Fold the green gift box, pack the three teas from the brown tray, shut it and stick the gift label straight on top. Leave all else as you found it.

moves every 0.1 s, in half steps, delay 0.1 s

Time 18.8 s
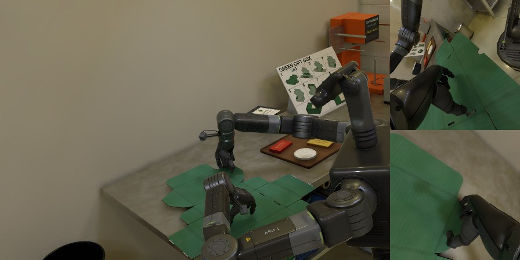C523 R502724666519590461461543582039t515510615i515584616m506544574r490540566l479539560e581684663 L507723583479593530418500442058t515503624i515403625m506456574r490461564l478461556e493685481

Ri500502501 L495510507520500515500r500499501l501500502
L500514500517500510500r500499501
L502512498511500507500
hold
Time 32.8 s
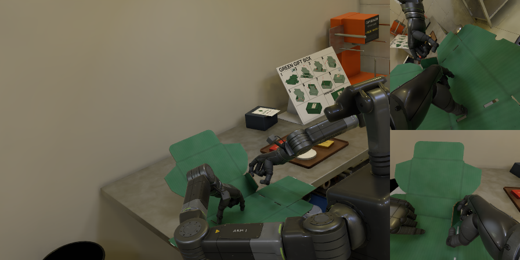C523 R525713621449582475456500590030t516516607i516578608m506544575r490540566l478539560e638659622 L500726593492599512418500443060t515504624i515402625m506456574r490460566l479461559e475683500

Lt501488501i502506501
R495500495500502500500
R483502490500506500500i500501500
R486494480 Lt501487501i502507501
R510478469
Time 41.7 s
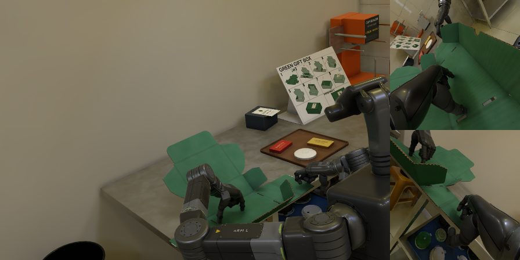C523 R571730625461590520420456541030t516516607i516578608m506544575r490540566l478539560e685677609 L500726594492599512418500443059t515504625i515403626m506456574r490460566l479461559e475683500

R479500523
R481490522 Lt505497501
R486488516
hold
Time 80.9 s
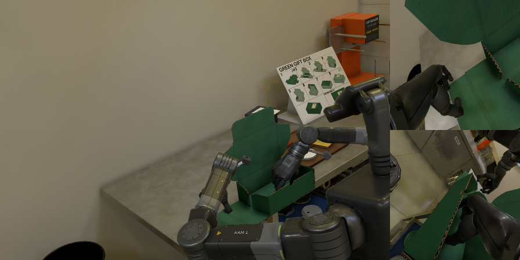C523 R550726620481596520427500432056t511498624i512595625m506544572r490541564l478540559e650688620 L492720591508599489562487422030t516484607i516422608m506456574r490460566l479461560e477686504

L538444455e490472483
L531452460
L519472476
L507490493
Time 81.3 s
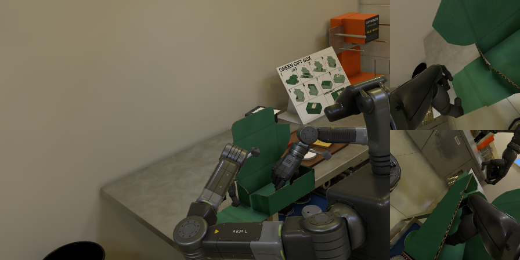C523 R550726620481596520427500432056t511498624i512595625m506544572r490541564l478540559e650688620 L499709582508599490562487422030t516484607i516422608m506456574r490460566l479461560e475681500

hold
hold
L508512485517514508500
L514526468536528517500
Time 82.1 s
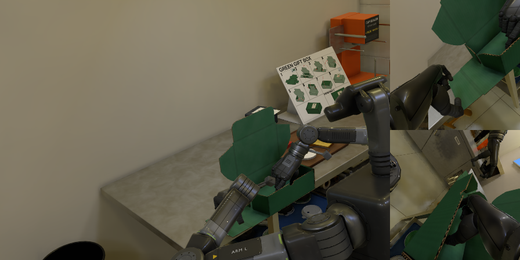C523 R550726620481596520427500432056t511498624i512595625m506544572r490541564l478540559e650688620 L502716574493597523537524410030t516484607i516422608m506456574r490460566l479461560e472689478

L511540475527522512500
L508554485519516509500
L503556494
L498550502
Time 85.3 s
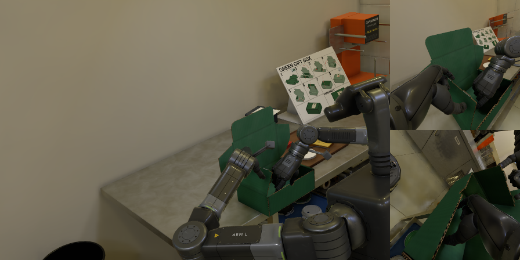C523 R550726620481596520427500432056t511498624i512595625m506544572r490541564l478540559e650688620 L527692606538582542527534410047t517495624i515409625m506456574r490460566l479461560e475684498

L518542520484490482500t500500501i500499500
L512546516486490482500t499501500
L509540511491492489500t498501500
L507532509495494493500t498502500
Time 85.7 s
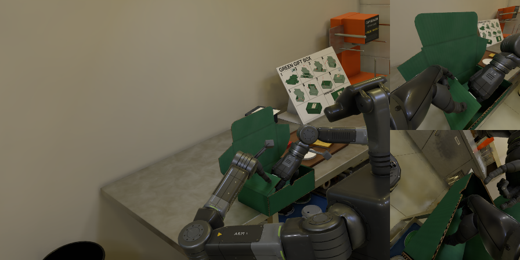C523 R550726620481596520427500432056t511498624i512595625m506544572r490541564l478540559e650688620 L530700609546581536536519409047t518495624i515408625m506456574r490460566l479461560e478687504

L503518504
Lt498502500
hold
Lt498502499
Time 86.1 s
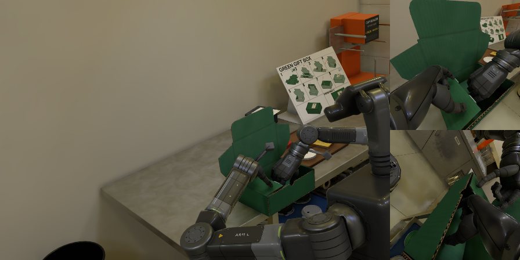C523 R550726620481596520427500432056t511498624i512595625m506544572r490541564l478540559e650688620 L531704610547581535538517409049t517496625i515408625m506456574r490460566l479461560e479690505

R506514499 L502500500500500500500
R512494502496500498500 Lt497503499
R516468502496504499500t504504500i503496501r500499501
R516444500496514503500t503512501i502487502m500500499r500500499l501500499e522474501 Lt497502500
R514434498493526507500t501521500i501479501m500500497r500500497l501500498e530470500
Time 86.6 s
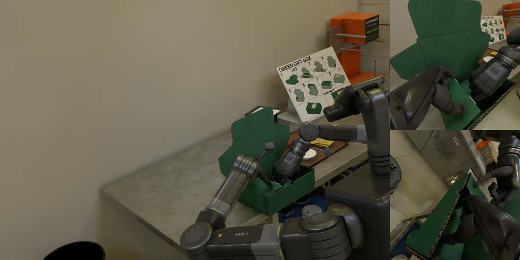C523 R552722621482597519425499433053t515501625i515593626m506544572r490540565l478540559e651687620 L531704611547581535538517409051t515498624i515408625m506456574r490460566l479461560e479690505

R510436499491540511500t500496499i500503499m500500502r500500502l500500501 Lt498500500
R508436501488552515500t500490499r500500502
R506434499488556517500r500500502 L498500498t498500500
R506436497486558516500m500500501r500500501
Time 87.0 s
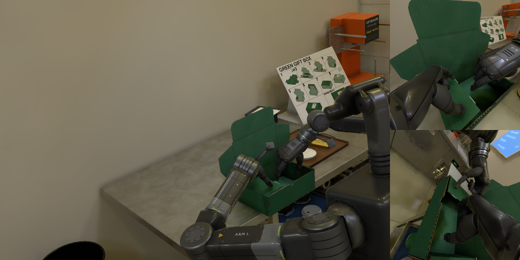C523 R554710621480596518411490455047t515504625i515590626m506544573r490540565l478540559e659681620 L531704611547581535538517409050t515497624i515408625m506456574r490460566l479461560e479690505

R501444490486558516500
R496462481486556514500
R488480470486558514500 Lt499501500
R481492461486558514500
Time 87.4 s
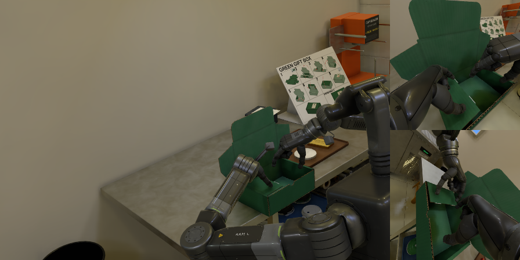C523 R554699619476596518403476501054t515500624i515594625m506544574r490540566l478540559e664678619 L531703610547581535538517409050t515497624i515408625m506456574r490460566l479461560e479690505

R476500453486562516500 L500500498
R472502450486564518500l501499500
R472502450486566518500e406514512
R472502448486566518500
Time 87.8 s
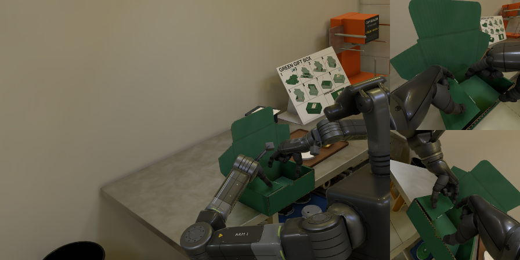C523 R549699611473595519414468540054t515500624i515594625m506544574r490540566l478539559e655681621 L531704610547581535538517409050t515497624i515408625m506456574r490460566l479461560e479690505

R476500453488560517500
R479504457488552513500
R484504468491538509500
R489504478493526505500 Lt499501500
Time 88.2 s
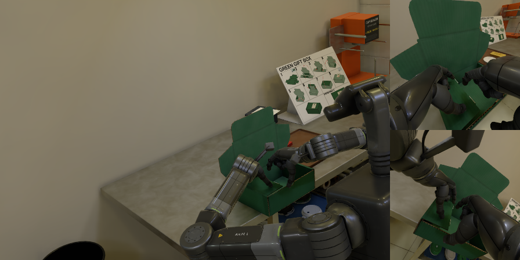C523 R544699601470593522447465577054t515500624i515594625m506544574r490540566l479539559e632684621 L531704610547581535538517409050t515497624i515408625m506456574r490460566l479461560e479690505

R486516486498514502500
R483528492e477510493
R484532496 Lt500501500
R490526499
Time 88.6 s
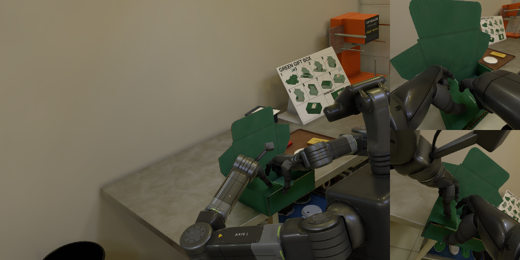C523 R541703598470593523454465582054t515500624i515594625m506544574r490540566l479539559e622686619 L531704610547581535538517409050t515497624i515408625m506456574r490460566l479461560e479690505

R496516498
hold
Lt500502500
hold
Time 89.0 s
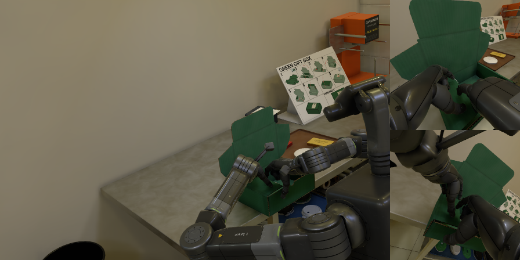C523 R539706598470593523454465582054t515500624i515594625m506544574r490540566l479539559e622688619 L531704610547581535538517409050t515497624i515408625m506456574r490460566l479461560e479690505

hold
Lt500501500
hold
R502496498
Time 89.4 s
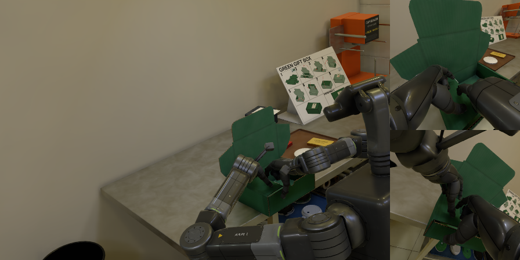C523 R539706598470593523454465582054t515500624i515594625m506544574r490540566l479539559e622688619 L531704610547581535538517409050t516498624i515408625m506456574r490460566l479461560e479690505

Lt500501500
hold
hold
R500508500
R500514500 L501496496
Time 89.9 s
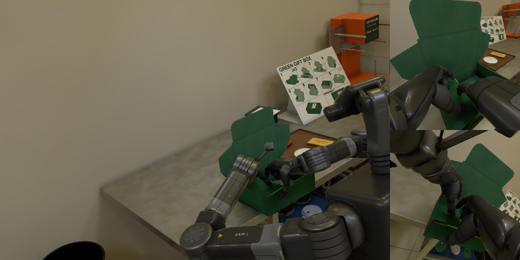C523 R539706598470593523454465582054t515500624i515594625m506544574r490540566l479539559e622688619 L531704610547581535538517409050t516498624i515408625m506456574r490460566l479461560e479690505

R500510500 L490486485
L477476475502498496500
L471482472504494488500
L469496474505492476500e486512452
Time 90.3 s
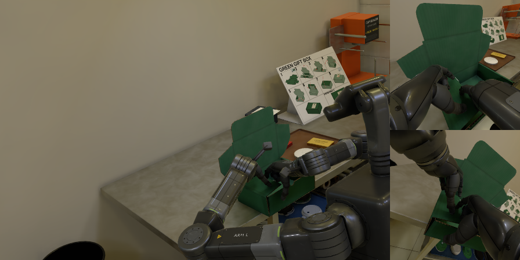C523 R539708599470593523454465582054t515500624i515594625m506544574r490540566l479539559e622689619 L529701608548580536539517409051t516498624i515408625m506456574r490460566l479461560e477689502

L463508473507486465500t499500500
Ri500500501 L457514470510482457500
L459516471510482455500
L461518473508482457500
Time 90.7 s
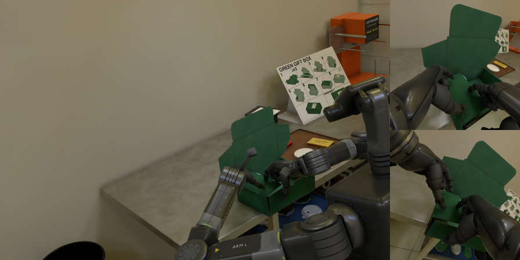C523 R539708598470593523454465582054t515500624i515594625m506544574r490540566l479539559e622689619 L521702603561566544551511414051t516498624i515408625m506456574r490460566l479461560e475694490

L470520480506486467500
R502500500 L481528488505492478500
Ri500499500 L493542495504496488500
R502502500498500500500t500503500 L500552498
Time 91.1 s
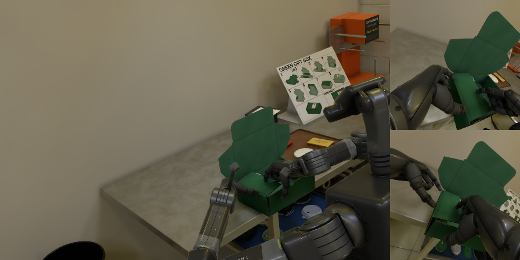C523 R539708598470593523454465582054t515500624i515595626m506544574r490540566l479539559e622689619 L515705599570548553560502420051t515498624i515408625m506456574r490460566l479461560e476701479

R499504504490502499500i500497499 L506550501
R497506508482502498500 L507536505
R497506508478500497500t500505500i500498500 L513520508
R499506506478498495500t499501500i500499500 L515508510
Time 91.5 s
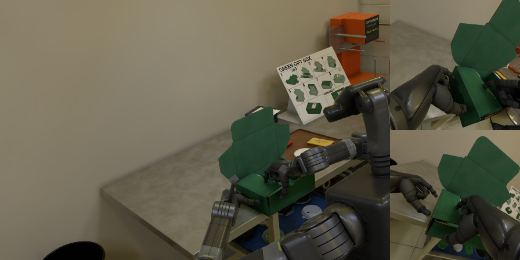C523 R539709599471594518455471584051t515502624i515592625m506544574r490540566l479539559e623690619 L515716599571545555561500421051t515498624i515408625m506456574r490460566l479461560e478706477

R501506506478498495500
R499506504478496495500t500498500i501498500e516500502 L506498503
R499506504478496497500 Lt500499500
R499506504478496497500i501498501
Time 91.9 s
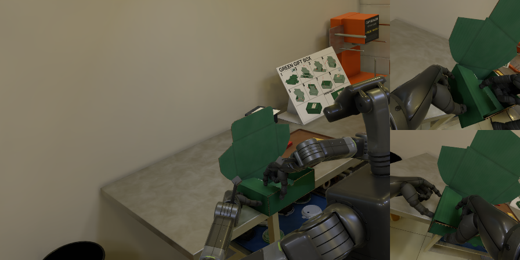C523 R538711600475597502452486587049t515503624i515592625m506544574r490540566l479539559e626691619 L517717600571545555561500421051t515499624i515408625m506456574r490460566l479461560e479708479

R500508502478494495500
R498508502478492495500
R498510502478490497500
R498514500482488500500 Li501501500
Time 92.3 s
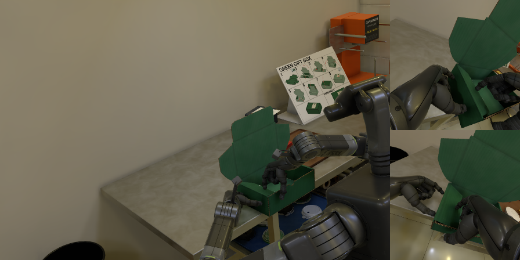C523 R538712600477596486449501586050t515503624i515591626m506544574r490540566l479539559e629692619 L517717600571545555561500421051t515498624i514408625m506456574r490460566l479461560e479708479

R498516500484486502500
R496518498485484504500i500498500 Li501501501
R497518494489482507500
R495518491491482507500i500498500
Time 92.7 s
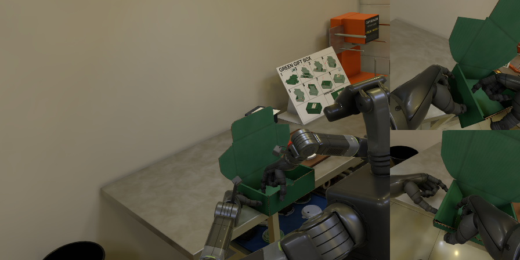C523 R537715600478594474442509581049t515503624i515591626m506544574r490540566l479539559e633695619 L517717600571545555561500421051t515498624i515408625m506456574r490460566l479461560e479708479

R492518485493486507500
R488516482495490505500
R488512482 L504498501
R490508485498498502500 L506498501
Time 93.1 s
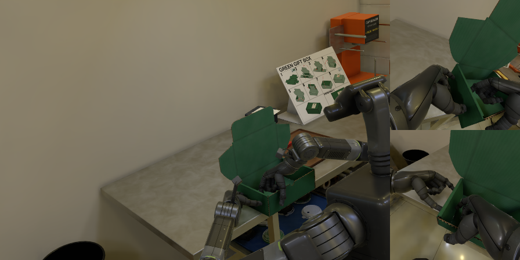C523 R535719598477591466433511574049t515503624i514591625m506544574r490540566l479539559e635699618 L517717600571545555561500421050t515498624i515409626m506456574r490460566l479461560e479708479

R488506482 L508500503i501500500
R488506482i505499501 L509500505
R486506482i505499501 L513500506t503499501
R486506480i506499501 L515502506t504498501i502500500
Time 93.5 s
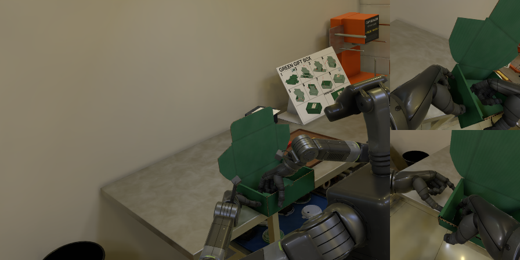C523 R534719596476591467434510574049t515503624i512590625m506544574r490540566l479539559e634699617 L516717600570545555561500421051t512499624i514409626m506456574r490460566l479461560e478707479

R486504480 Lt505498501
R487502478i507500501 L517504508t504498501
R486502480i508499501 L519502509t503492501i501506501m500500499r500500499l500500499
R486502482 L519502509t503487501i501511501m500500497r500500497l500500497
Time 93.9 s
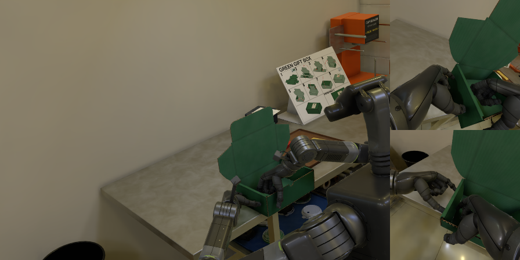C523 R532719595476591467434510575049t515503624i512591625m506544574r490540566l479539559e632699617 L516717600571545554561500421051t513499624i515409625m506456574r490460566l479461560e478707479

R490504487i509498501 L519502507t503484500i501514500l501500497
R495506489 Lt503486500i501513500m500500497r500500497
R496510487 Lt504490500i502509500m500500497r500500497l501499497
R494514487 Lt504496500i502503500m500500497r500500497
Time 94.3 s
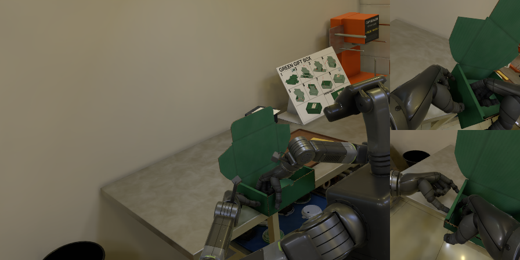C523 R531720595476591466434510574049t515503624i514590625m506544574r490540566l479539559e630700617 L516717600570546555561500421041t511492625i514415626m506456571r490460563l479461557e479708479

R494516487e496502499 Lt505500500i502500500m500500497r500500497l500500498
R494516485 Lt504502500i501499500m500500497r500499497l500499498
Ri508500501 Lt504503501i501498501r500499499l500499499
R494506487 Li501497501m501500500l500500501
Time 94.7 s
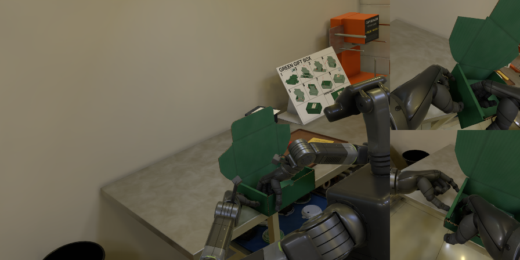C523 R531722594476591467434510575049t515503624i514590625m506544574r490540566l479539559e631700617 L517717600570546555561500421040t511491624i514415625m506456567r490460560l479460554e479708479

Ri508499502 Lt504504500m500500502r499500502
Li501495500m500500503r499500502l500501502
L515500508t504505500m500500503r500500503l500500502
R488504496 L512500516m500500503l500500502e502500518
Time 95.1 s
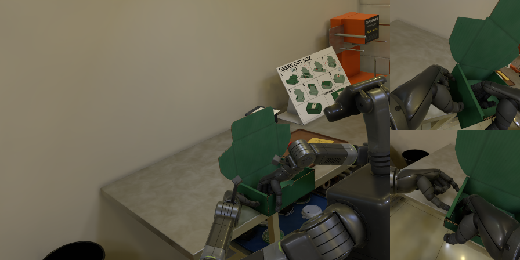C523 R531722595476591467434510575049t515503624i514590626m506544574r490540566l479539559e631700617 L516717600570546555562500421041t511491624i513415626m506456569r490459561l478460555e479708479

R485504510t500502500i505501500 L507500527500500498500r500500502l501500502e502498529
R479502523t500509500i502496500m500500499r500500499l500501499 L503500541i502496500
R478502533t500515500i501490500m500500497r500500497l500500497 L500500550m500500501r500500501
R475502539t500512500i502491501l501500497 L497500554t506503500
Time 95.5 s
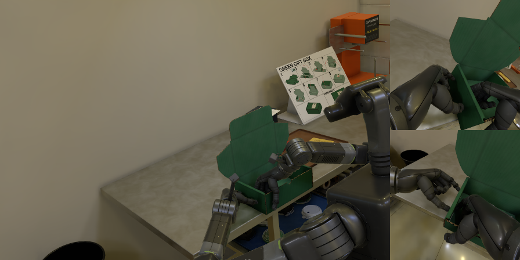C523 R529722599476591466434510574044t515507624i513588625m506544574r490540565l479539559e631700617 L514717606570545555562500421044t510494624i514412626m506456571r490459563l479460557e478707483

R475504541498492500500t501505500i503494501m500500497r500500497l501500497 L495500556m500500501r500500501l500500501
R477502537t500500498i503498501m500500497r500500497l501501498 L495500552
R480502532t500498498i503500500m500500497l500500498 L498500546t505502501
R481502522t500497498i503501500m500500497r500501498l500501498 L499500536
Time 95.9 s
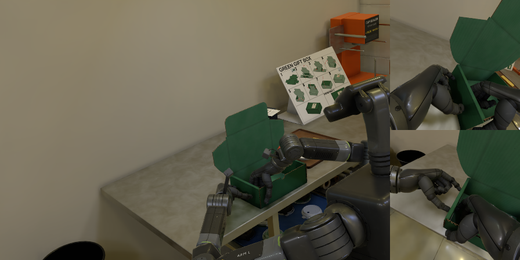C523 R525722609477591466433510574038t516512623i512586626m506544569r490540561l479540555e629699617 L511717616570545555561500421047t510496624i514411626m506456572r490459564l479460558e479705492

R484502512t500497499i503503500l500501499 L502500529
R490502503t500497500i503504500m500500501r500501500l500500501 L508500517
Rt499498500m500500502r500500502 L513500510502498500500
Rt499498500i503504500m500500503l500499502 Lt505498500i501501500
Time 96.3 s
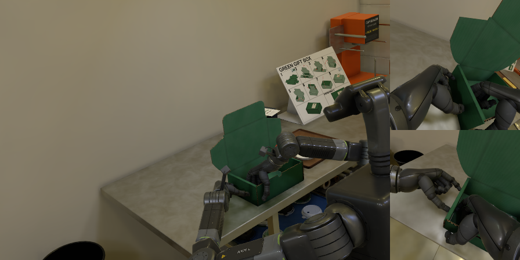C523 R524723613477591466433510573042t516508622i512586625m506544568r490541560l479540555e628698617 L509717620570545555561500421047t510496624i514411626m506456572r490459565l479460558e480704496

Rr500500502l500500502 Lt505495500i501504500m500500498r500500498l500500498
R497500492m500500502r500500502 L512500504t505492500i501508500m500500497r500500497
R512496498l500500502 L497496494t505494501i501506500m500500497l501500498
R530488504 L478492481t505497501i501503500m500500497r500500497l501499498
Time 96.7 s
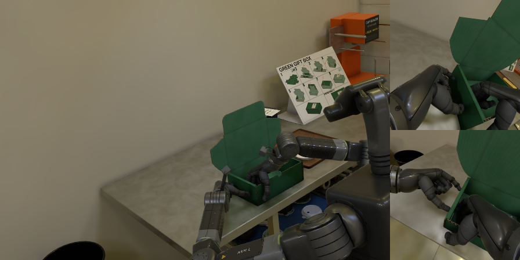C523 R524723613477591466433510573044t516507622i512587625m506544571r490541563l478540557e628698617 L509717620570545555562500421046t510495624i514411626m506456571r490459563l478460557e480704496

R533472508t500497502i502501501m500500503r500500502l500500502 L465486471t504501500i501498500r500499498l500499498e484480472
R526456505t500496503i500501500 L464478467t501507500i500493500m500500505r500500502l500500503
R518434504t500497502r500500502 L469468472l500500503
R517416506l501499501e500456512 L477460479498502502500t500505500i500494500m500500505
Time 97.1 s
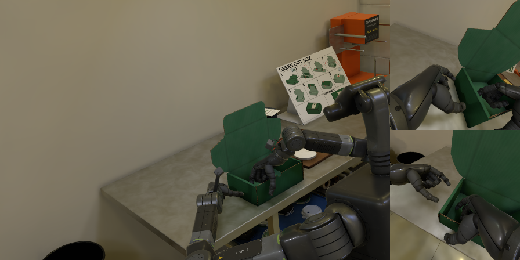C523 R529716614477591465431511572049t515503624i515591626m506544574r490541565l478540559e633696618 L502714614570545556562500422046t515496625i515411626m506457571r490459562l479460557e477701491

R517408506e498450512 L498456488488510517500t500504500i500496500r500500502l500500501
R521414509500498498500t500498500i500502500e499454510 L521458493477518535500r500500502
R535442523505492495500t500496500i500503500e511464509 L535456494470524548500r500500502l500501501
R553468543509486489500i500503500 L537454495465528554500
